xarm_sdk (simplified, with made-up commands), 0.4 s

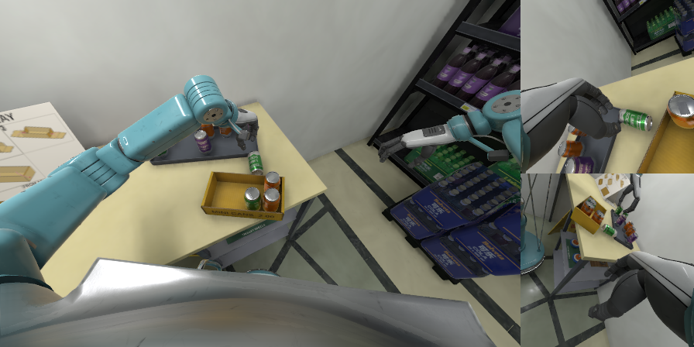R 499 -386 993, 0 0 -100, 24 97 0, 67, tips 15 6 125, 21 88 126, 4 88 125. L 503 88 1024, 0 0 -100, -91 40 0, 30, tips 15 -24 125, 21 -69 125, 4 -69 125. Base. Camera 117 7 1420, 56 6 -83, 10 -99 0
right.set_servo_cartesian([499.3, -386.3, 992.6, -179.9, -0.1, 166.0])
right.set_gripper_position(595)
right.move_thumb(14.6, 5.8, 124.8)
right.move_index(21.3, 88.0, 125.7)
right.move_middle(4.0, 88.0, 125.2)
left.set_servo_cartesian([503.0, 88.0, 1024.4, 179.8, 0.0, -113.8])
left.set_gripper_position(266)
left.move_thumb(15.0, -24.1, 124.6)
left.move_index(20.8, -69.2, 125.1)
left.move_middle(4.2, -69.1, 125.3)
base.move(0.0, 0.0, 0.0)

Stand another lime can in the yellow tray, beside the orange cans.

right.move_thumb(14.7, 5.9, 124.8)
right.move_index(21.3, 88.2, 125.7)
right.move_middle(4.1, 88.4, 125.2)
left.set_servo_cartesian([507.0, 84.7, 1009.8, 182.1, 5.9, -123.2])
left.set_gripper_position(482)
left.move_thumb(15.0, -9.3, 124.6)
left.move_index(20.8, -84.0, 125.1)
left.move_middle(4.2, -84.0, 125.4)
base.move(-0.2, 0.2, 0.0)
